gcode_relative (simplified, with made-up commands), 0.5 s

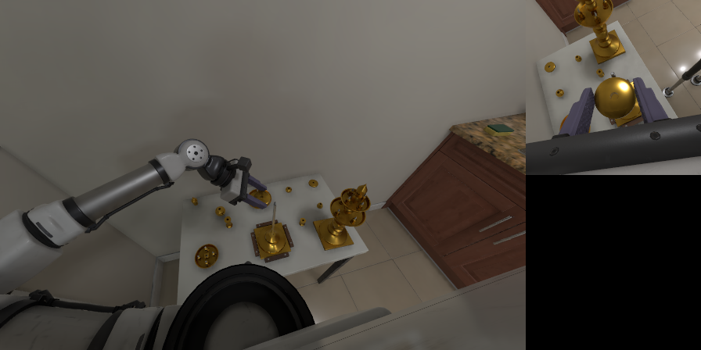R 534 -89 327, -18 -69 -70, -97 26 -1, 50. Base. Head -14 48. Camera 246 -19 748, 65 -16 -74, -25 -97 0

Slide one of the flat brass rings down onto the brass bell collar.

G91 G1 X-9.4 Y-33.9 Z-8.4 A0.0 B0.0 C0.0 S38.7
